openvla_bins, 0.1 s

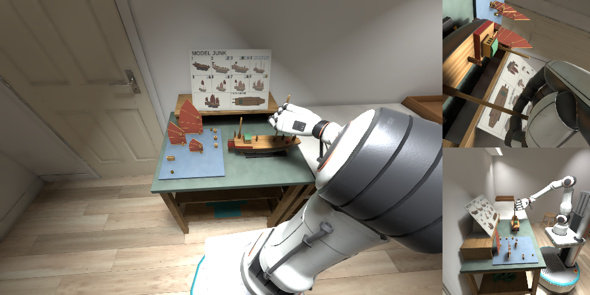R 269 -141 720, 5 -48 87, -99 -10 0, 0, tips 24 53 154, 26 77 156, 9 64 89, -14 60 80, -31 57 74. Base. Head -8 47. Camera 648, 0 -68 -73

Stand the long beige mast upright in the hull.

128 131 131 128 128 128 0 128 128 128 128 128 128 128 128 128 128 128 128 128 128 128 128 128 128 128 128
